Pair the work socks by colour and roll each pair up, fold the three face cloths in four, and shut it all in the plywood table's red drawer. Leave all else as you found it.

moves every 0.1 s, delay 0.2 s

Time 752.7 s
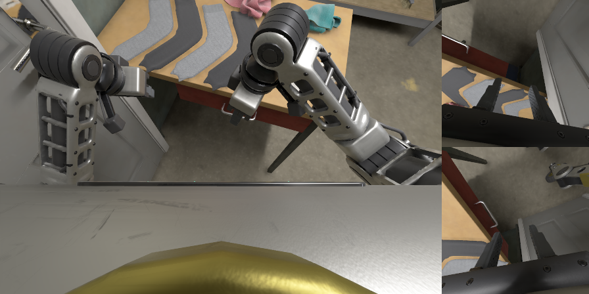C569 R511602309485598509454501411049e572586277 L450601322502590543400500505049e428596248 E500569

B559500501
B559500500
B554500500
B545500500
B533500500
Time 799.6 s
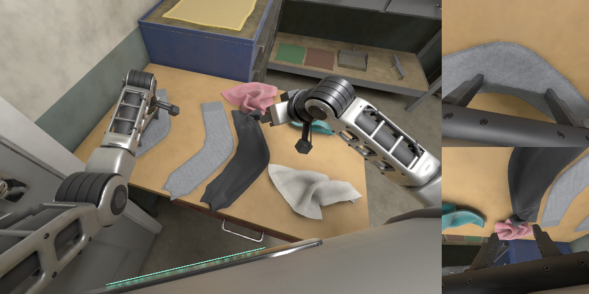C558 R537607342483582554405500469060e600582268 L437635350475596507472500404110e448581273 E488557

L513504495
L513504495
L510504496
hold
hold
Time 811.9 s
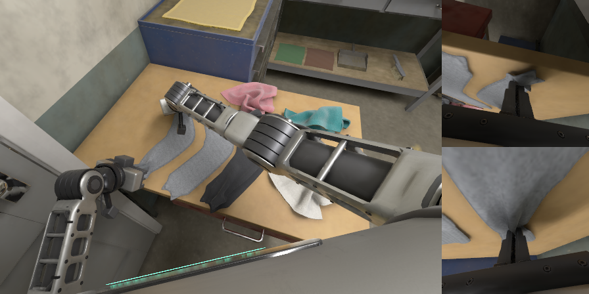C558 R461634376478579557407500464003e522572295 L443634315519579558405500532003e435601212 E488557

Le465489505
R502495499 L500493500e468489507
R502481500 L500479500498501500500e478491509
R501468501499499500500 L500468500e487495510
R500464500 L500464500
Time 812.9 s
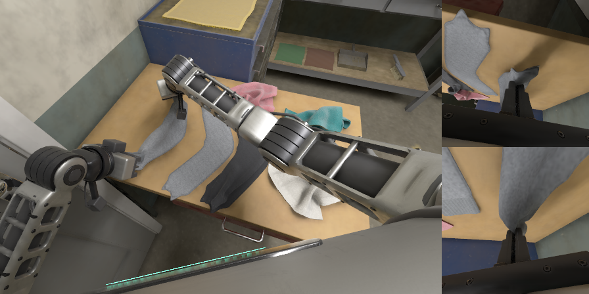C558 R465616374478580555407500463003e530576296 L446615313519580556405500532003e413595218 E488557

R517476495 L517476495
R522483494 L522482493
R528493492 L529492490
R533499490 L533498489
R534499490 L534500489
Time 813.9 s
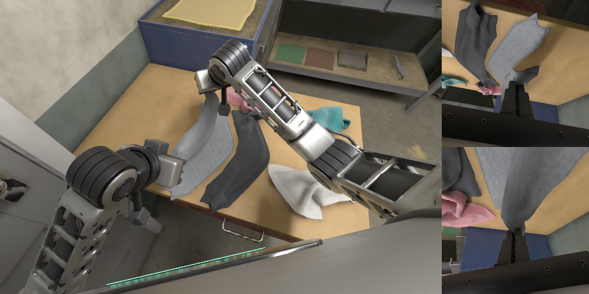C558 R494604366478580556407500463003e556585292 L475603304519580556405500532003e428600226 E488557

R534500490 L534499489e515502511
R534499490 L534499489e507499519
R533499490 L533499490e504497523
R524506493 L524506492e501498514
R512515497 L511514496e493499505
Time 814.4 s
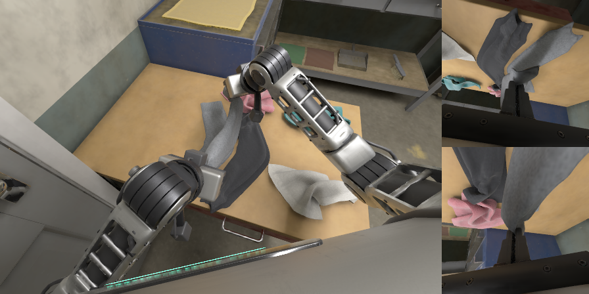C558 R511603361478580556407500463003e572587286 L492602299519580556405500532003e437601230 E488557

R504520499 L503519498e488499498
R502520499 L502520499e490499494
R500520500 L500521499
R495520501 L495521501e492500487
R491520502 L491520502e492500486
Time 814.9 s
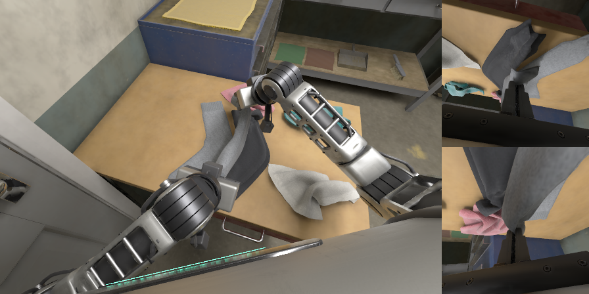C558 R518611359478580556407500463003e578589280 L499611297519580556405500532003e435600233 E488557

R491520503 L491520502
R490516503 L490516503
R489511503 L488511504
R487508504 L487508504
R487507504 L487507504
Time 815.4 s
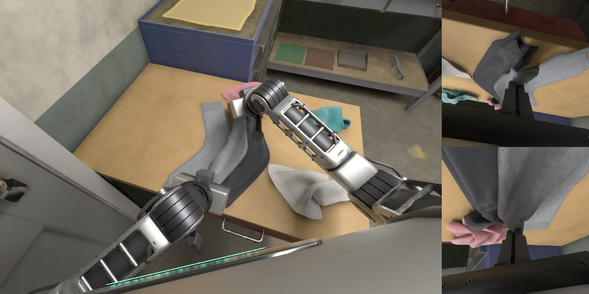C558 R513621360478580555407500463003e575591278 L494620298519580556405500532003e429600227 E488557

R487507504 L487507504
R487508504 L487508504
R485508504 L485508504
R483507505 L482507505
R480507506 L480508506
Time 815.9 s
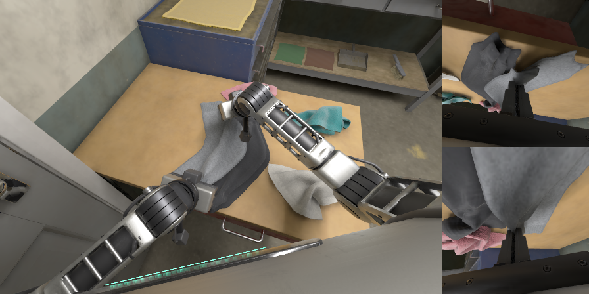C558 R506625362478580555407500463003e568592280 L487625300519580556405500532003e423598225 E488557

R480508506 L480508507
R480508506 L480508506
R480507506 L480507506
R486504504 L486505504
R494502501 L494502502
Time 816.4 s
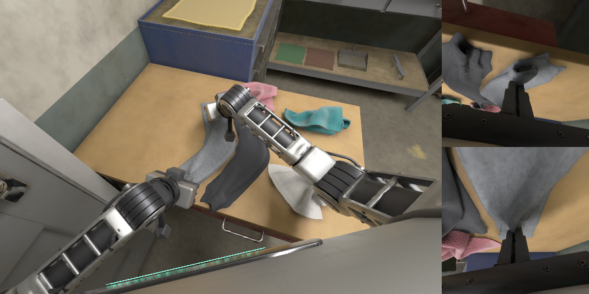C558 R495630365478580555407500463003e559591283 L476629303519580556405500532003e414595224 E488557

hold
hold
hold
hold
R500503500 L501503500
R500506501 L501506500
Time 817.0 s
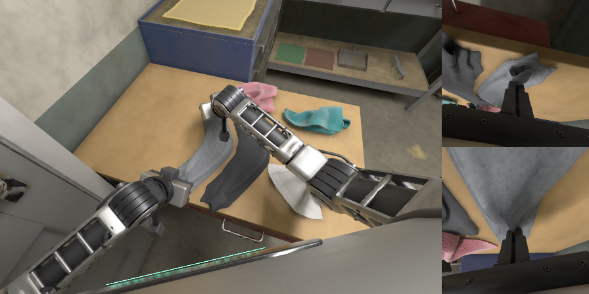C558 R493630366478580556407500463003e555591284 L474630304519580556405500532003e412594223 E488557

R499507501500501500500 L500508500
R499506500 L500508500
R499504499
hold
hold
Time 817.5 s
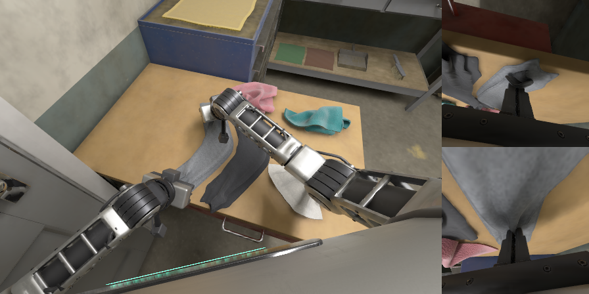C558 R493633366478580556407500464003e555591284 L474633304519580556405500532003e412594223 E488557

R500502500
L500502500
R500502500
hold
R500502500500500499510 L500502499500500500510
R500502500500500499508 L500502499500500500508
hold
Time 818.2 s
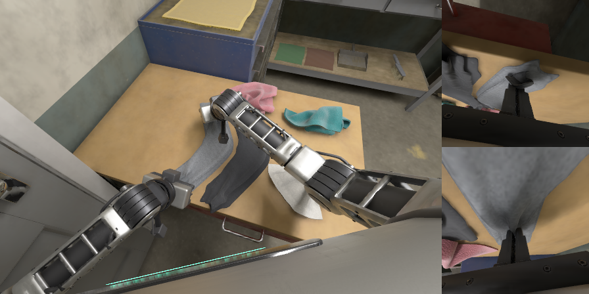C558 R492633366478580556407500464003e554591284 L474633304519580557405500532003e412594223 E488557

L500501500
L500500500
hold
hold
L500501501
L500502501
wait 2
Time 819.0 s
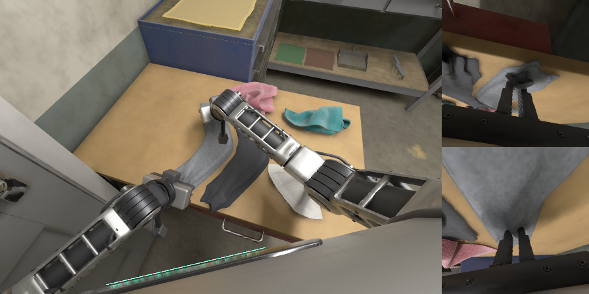C558 R492633366479580556407501464011e554591284 L474633304519580557405500532011e412594222 E488557

L500502500
hold
hold
hold
hold
hold
hold
hold
hold
hold
hold
L500503500
L500502500
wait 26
R500501500500500500511 L500502500500500500511
hold
hold
hold
R501500501500500500511 L500502500500500500511
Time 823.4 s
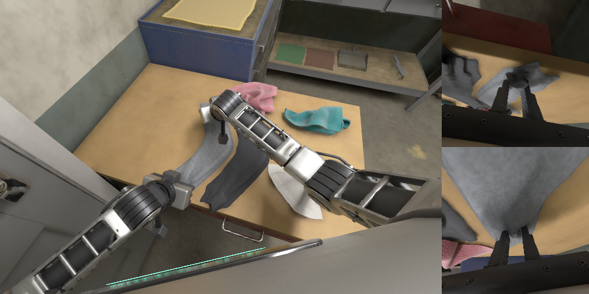C558 R492633366479580556407501464022e554591283 L474634304519580557405500532022e412594222 E488557

R500501501
R500501501 L500501500
R500501500 L500501500499500500500
R500501500500500500511 L500502500499500500511
R500502500
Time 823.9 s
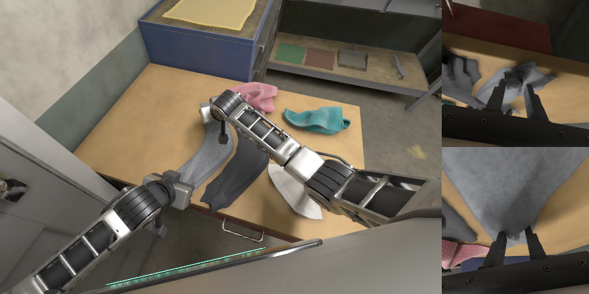C558 R492634366479580556407501464033e554591284 L474634304519580557405500532033e412594222 E488557

hold
hold
R500502500 L501501500500500500503
hold
R500502500499500500503
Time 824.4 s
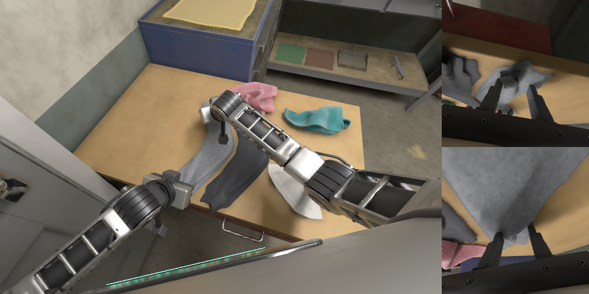C558 R492634366479580556407501464044e554591284 L474634304519580557405500532044e412594222 E488557

L500502500
hold
R501502501
hold
hold
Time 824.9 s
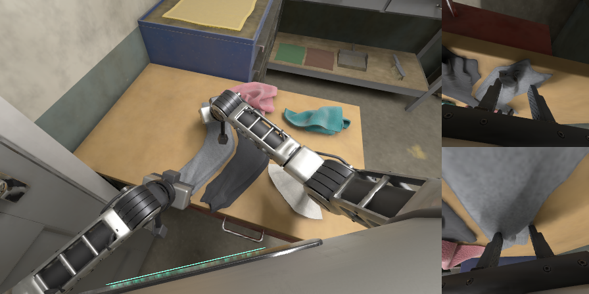C558 R492634366479580556407501464047e554591284 L474634304520580557405501532046e412594222 E488557

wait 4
R502494499500500501500 L500494500
R502485497 L500487500
R502480497 L500483501500500501500
R504480494 L500483500
R517483484498497499500 L501488500
R531488472495494497500 L501493501
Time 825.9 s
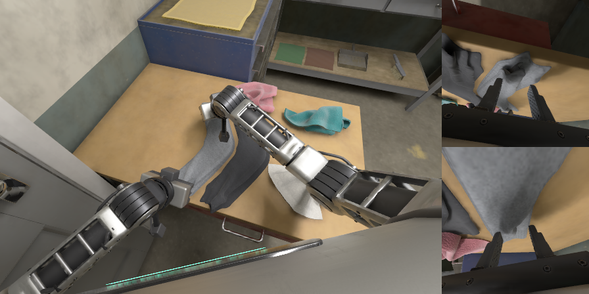C558 R493629365478580556407500464047e556591283 L474629304519580557405500532047e412594223 E488557

R537490467494493497500 L500495500
R538490466494494497500 L500496500
R538490465494494497500 L500497500
R538489466494493497500 L500496500
R538489466494493496500 L500496500
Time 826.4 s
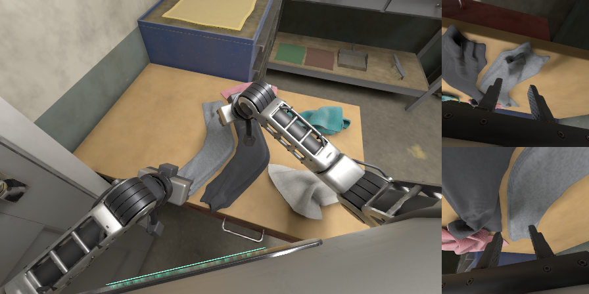C558 R508621351477585548410500456047e572592277 L474625304519580557405500532047e412594224 E488557

R539490466494493496500 L500496500
R539490465494493497500 L500496500
R539490465494493497500 L500496500
R538489465493494496500 L500497500
R535490468494494497500 L500497500
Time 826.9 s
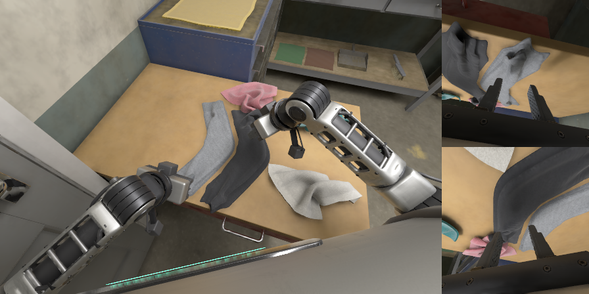C558 R529615333477590536417501445047e594586268 L474623304519580557405500532047e412594225 E488557

R522494480496496498500
R508498493
L499500501
hold
L500500500
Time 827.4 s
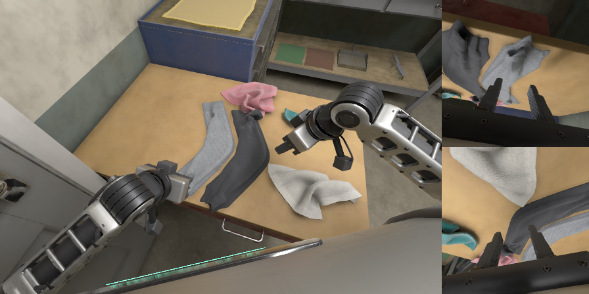C558 R543611320478594527422500438047e608577260 L474622304519580557405500532047e412594225 E488557

hold
L500500501
L498497505501500500500
L494493514502499500500e507503501
L489489522503498501500e514506501
L485485528504497501500e519508502
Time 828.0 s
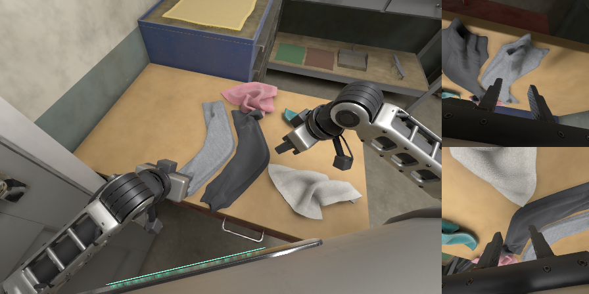C558 R543611320479594527421500438047e608577260 L474621305519580557405500532047e412594226 E488557

L479483531504496501500e522509503
L473484531503495500500e526509503
L468486528502494500500e527508502
L465490523501494500500e528507501
L466495516500495499500e527507501
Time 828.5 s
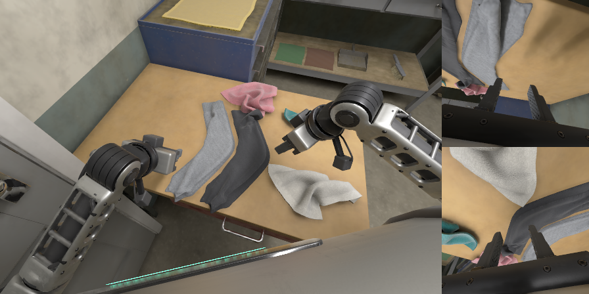C558 R543611320479594527421500438047e608577260 L464613320515577563403497526047e423598227 E488557

L469500510500495499500e524505500
L473502506499496499500e520504500
L480503503499497499500e516502500
L488503501499498499500e510501500
L494501500e505500499
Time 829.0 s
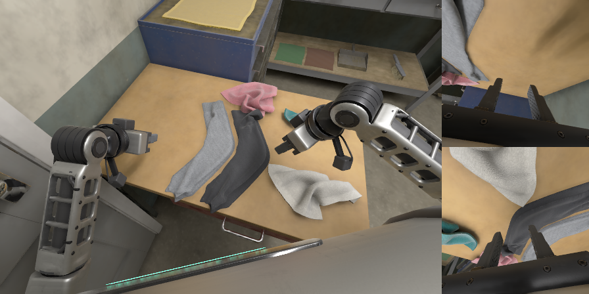C558 R543611320479594527421500438047e608577260 L447611328510576564402499517047e436601228 E488557

L498500500500499500500e502500499
Le500501499
hold
hold
R499500500
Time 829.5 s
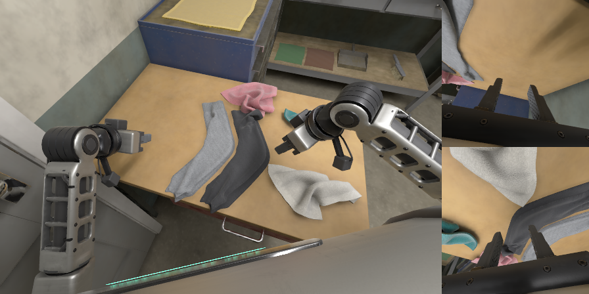C558 R543611320479594527421500438047e608577260 L443612328510577564401500515047e439602228 E488557

R496502499499500501500e500499503
R489504496498500502500e498501505
R483506494496500503500e493504508
R476507491494500503500e489507511
R470508489493499503500e486509514
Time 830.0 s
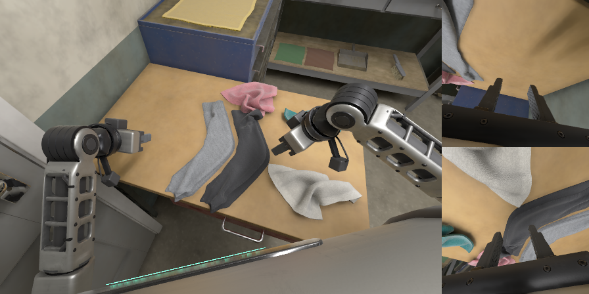C558 R540612319477594525422497438047e608577261 L443612328510577563401500515047e438601228 E488557

R465509486493499504500e484508517
R461509483492498503500e483508519
R460509480492497502500e480507522
R459508478492496501500e478505525
R460508476492495499500e476503527
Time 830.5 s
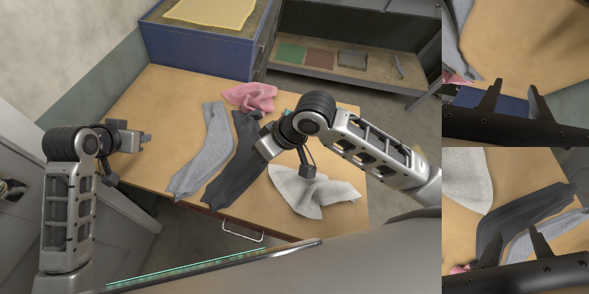C558 R522617312471595511423484438047e600581270 L443612328510577563401500515047e438602228 E488557

R464507474493495497500e475500528
R469508474495495495500e475498527
R474508475496494494500e475495527
R480508478498494493500e476492526
R486509481499495492500e477491525
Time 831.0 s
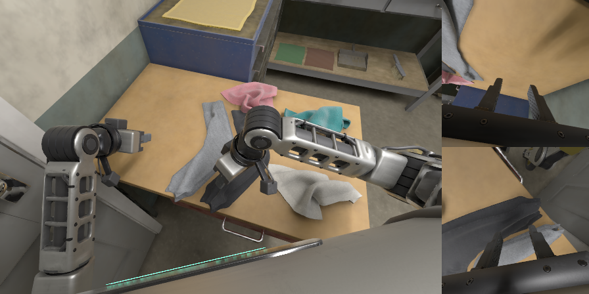C558 R503622298476597498428481433047e586582284 L443612328510577563401500515047e438602228 E488557

R492509484500496491500e478490522
R497508488502496491500e481489519
R500508491503496492500e484489516
R501507494502497493500e487491514
R502505497502498495500e489492510
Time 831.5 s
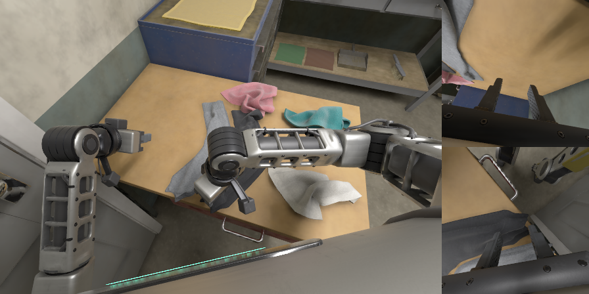C558 R497626290492600497432493427047e574577296 L443612328510577564401500515047e438602228 E488557

R502503499502499496500e493494507
R501502499
hold
hold
hold
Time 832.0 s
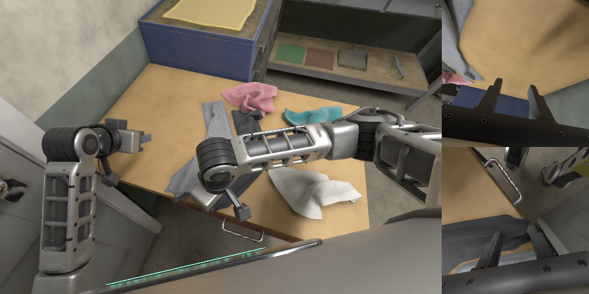C558 R498628288500600500433500425047e569574301 L443612328510577564401500515047e438601228 E488557

R500506500500500500497
R501512501
R501514501
R501513501
R500508500
R500503501
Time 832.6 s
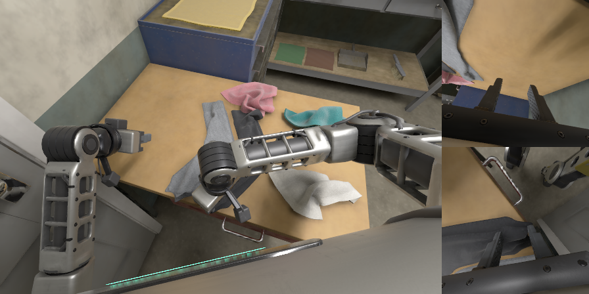C558 R498633289500600500433500425044e570575300 L443612328510577563401500515047e438601228 E488557

hold
R500500500
hold
R500501500
R500502500
hold
R500502500
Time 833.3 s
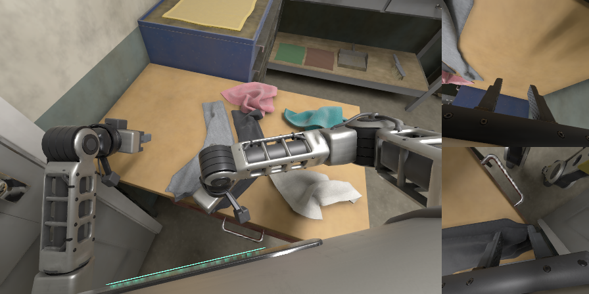C558 R498635289500600500433500425044e570576299 L443612328510577563401500515047e438601228 E488557

hold
hold
R500502500
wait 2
R500502500499500500490
R500503500
hold
R500502500500500500500
hold
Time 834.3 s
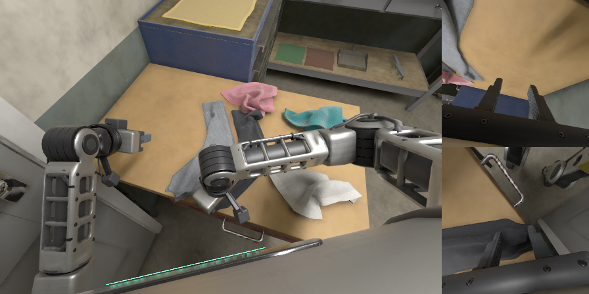C558 R498635289500600500433500425044e569576299 L443612328510577564401500515047e438602228 E488557

hold
R500503499499500500490
R500503499499500500490
hold
hold
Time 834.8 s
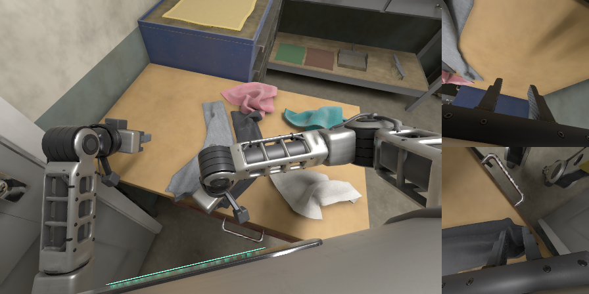C558 R498635289500600500433501425025e569576299 L443612328510577563401500515047e438601228 E488557

R500502499500500500490
R500502499500500500490
R500503499
hold
R500503499499500501492
R500503499499500501492
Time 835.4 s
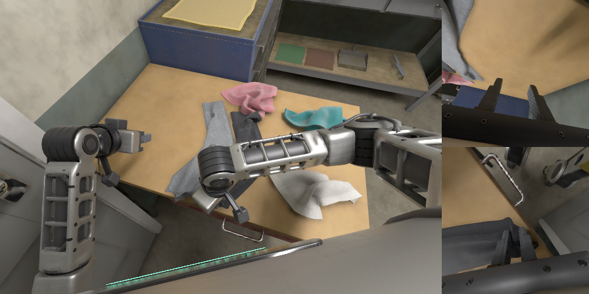C558 R498635289501600501433501425015e569576299 L443612328510577563401500515047e438602228 E488557

R500502499499500500503
hold
R501503500500500500495
hold
hold
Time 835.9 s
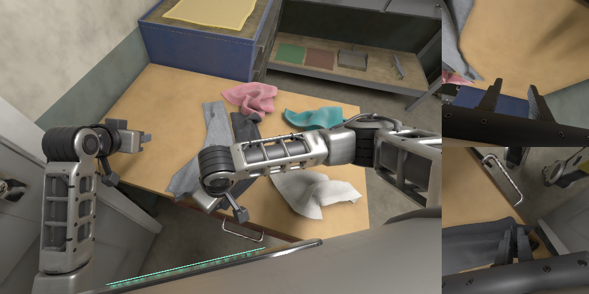C558 R498635289500600500433500425007e569576299 L443612328510577563401500515047e438602228 E488557

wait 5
R501496501496500503500
R502492502492500506500
R503489502490500508500
R502488502491500507500
R501492501495500504500
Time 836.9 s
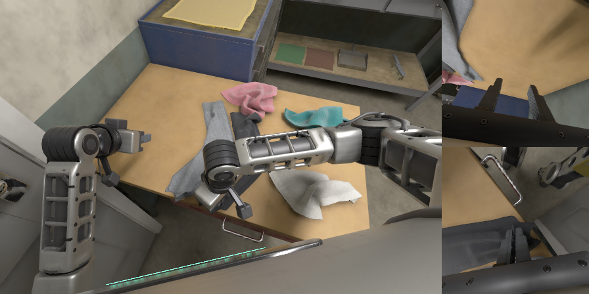C558 R499633289496600495434493426004e573575299 L443612328510577563401500515047e438601228 E488557

hold
hold
R500500500
R500499500499500501500
R502496502494500505500
R505492505489500510500
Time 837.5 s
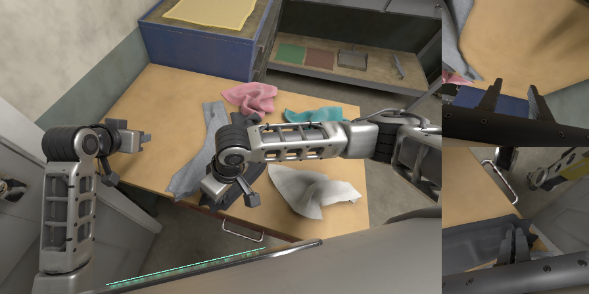C558 R499630290489599487434483427004e577573299 L443612328510577563401500515047e438601228 E488557

R506489507488500512500
R506489507488500512500
R506493507488500511500
R507498508489500510500
R507500509490500509490
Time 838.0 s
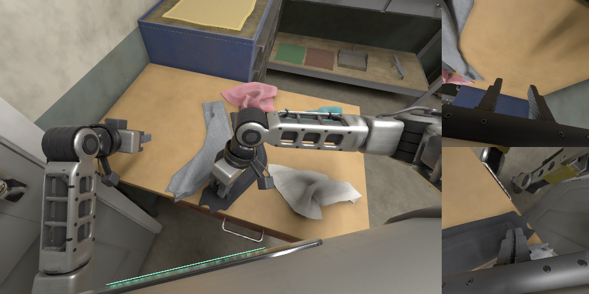C558 R501626292474592470439460431004e587570297 L443612328510577564401500515047e438601228 E488557

R507500509491500509500
R508500508491500509500
R508501508491500508500
R507504507492500507500
R506506506493500506500
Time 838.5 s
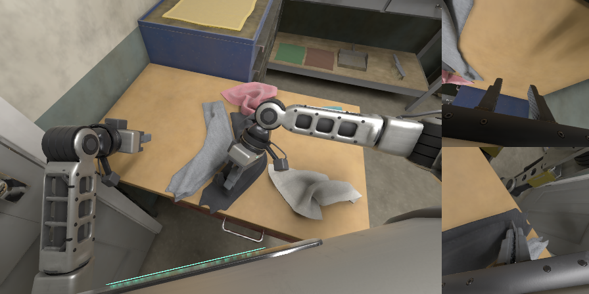C558 R505625297459578454448438441004e593569293 L443612328510577563401500515047e438601228 E488557

R505507506494500505500
R504508505494500505500
R505508505494500505500
R505507505495500505500
R503504503497500503500
